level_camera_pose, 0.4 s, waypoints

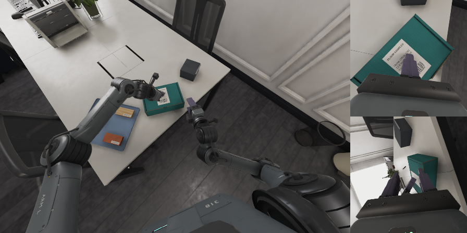R 78 555 290, -25 40 88, 10 92 -38, 50. L -80 622 397, 39 82 43, 74 0 -68, 0. Base. Camera 714, 0 93 37, 100 0 0
R520639323475540588510592462050 L480656349539582543574500432000 B500500500

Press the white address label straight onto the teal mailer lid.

R522638323475541588511591461050 L482653343539582542574500432000
